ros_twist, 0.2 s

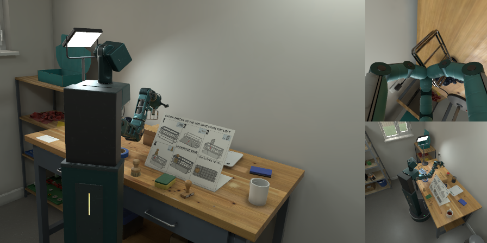R 728 -100 163, 62 16 -77, -59 74 -32, 0, tips 0 -7 136, 8 5 136, -7 4 137. Base. Camera -1289 -421 704, 96 5 -28, 8 -99 7

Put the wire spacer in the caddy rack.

twist: {linear: {x: -0.005, y: -0.003, z: 0.014}, angular: {x: 0.00, y: 0.00, z: 0.00}}
gripper: {position: 0.000}
thumb: {thumb_x: 0.000, thumb_y: 0.000, thumb_z: 0.000}
index: {index_x: 0.000, index_y: 0.000, index_z: 0.000}
middle: {middle_x: 0.000, middle_y: 0.000, middle_z: 0.000}
cmd_vel: {linear: {x: 0.000, y: 0.000}, angular: {z: 0.00}}
